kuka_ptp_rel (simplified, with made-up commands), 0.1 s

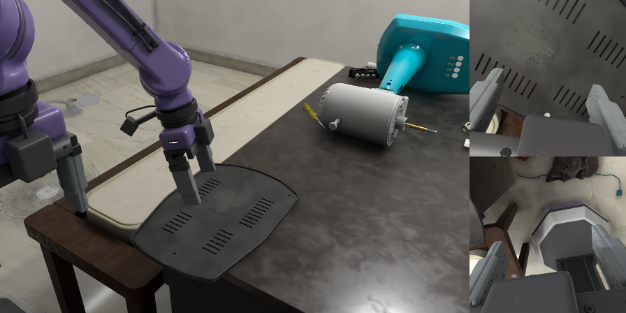R joints 122 2 75 78 92 103 -142, 458 78 203, 0 0 -100, 0 -100 0, 94. L joints 152 -12 -29 126 59 -32 -33, 431 391 67, 22 9 -97, 37 -93 -1, 94. Torso joints 507. Camera 807 -81 489, -46 72 -52, 84 55 1

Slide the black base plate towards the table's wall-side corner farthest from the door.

L: PTP_REL {A1 -0.13, A2 -0.10, A3 0.06, A4 -0.03, A5 0.12, A6 0.08, A7 0.17}
